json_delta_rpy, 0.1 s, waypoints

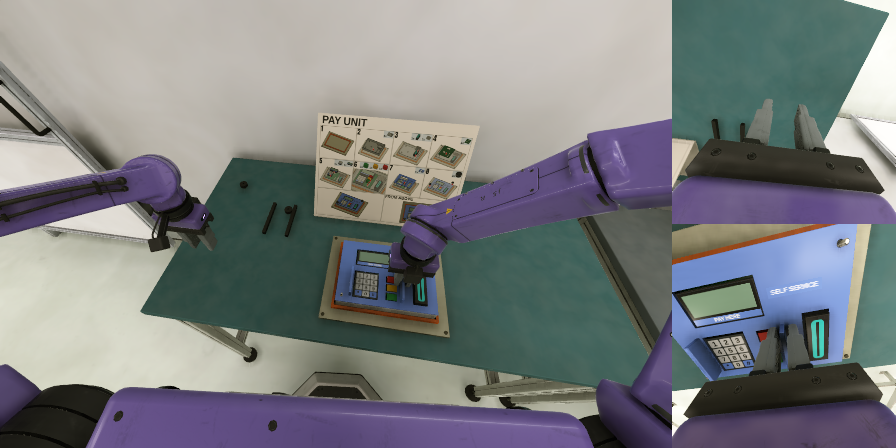R 384 -146 63, -1 0 -100, -10 -100 0, 15. L 431 339 118, 0 0 -100, 10 100 0, 33. Base. Camera 123 4 634, 59 3 -81, 5 -100 0

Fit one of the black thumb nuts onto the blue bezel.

{"right": {"position": {"x": 0.0, "y": 0.1, "z": 4.4}, "rotation": {"roll": -0.5, "pitch": -0.4, "yaw": 0.0}}, "left": {"position": {"x": 3.7, "y": -2.7, "z": -0.1}, "rotation": {"roll": 0.0, "pitch": 0.0, "yaw": -1.7}}}
